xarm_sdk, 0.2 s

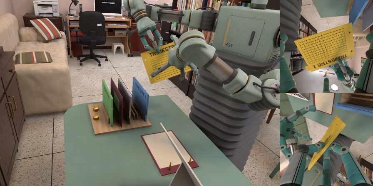R 429 -202 326, -15 61 -78, -65 -65 -39, 2, tips 0 -14 146, 4 4 145, -6 4 144. L 429 -97 301, -50 -71 -50, 84 -23 -50, 142, tips 0 104 131, 90 -52 133, -90 -52 133. Base. Camera 1059 447 567, -57 -68 -46, -78 62 7
right.set_servo_cartesian([428.9, -201.7, 325.7, -153.1, 29.5, -30.7])
right.set_gripper_position(13)
right.move_thumb(0.0, -13.8, 145.8)
right.move_index(3.9, 4.2, 145.2)
right.move_middle(-6.2, 4.4, 144.3)
left.set_servo_cartesian([428.9, -96.7, 301.4, -135.4, 45.1, 109.3])
left.set_gripper_position(850)
left.move_thumb(0.0, 104.4, 131.3)
left.move_index(89.7, -51.8, 132.7)
left.move_middle(-89.7, -51.8, 132.7)
base.move(0.0, 0.0, 0.0)

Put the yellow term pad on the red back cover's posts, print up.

right.set_servo_cartesian([418.1, -193.2, 313.0, -146.6, 30.3, -18.9])
right.set_gripper_position(116)
right.move_thumb(0.0, 8.7, 132.4)
right.move_index(-21.3, -11.8, 121.9)
right.move_middle(18.2, -10.3, 124.0)
left.set_servo_cartesian([427.7, -97.3, 301.0, -135.4, 45.2, 109.3])
left.move_thumb(0.0, 104.3, 131.3)
left.move_index(90.9, -52.3, 132.8)
left.move_middle(-90.9, -52.3, 132.8)
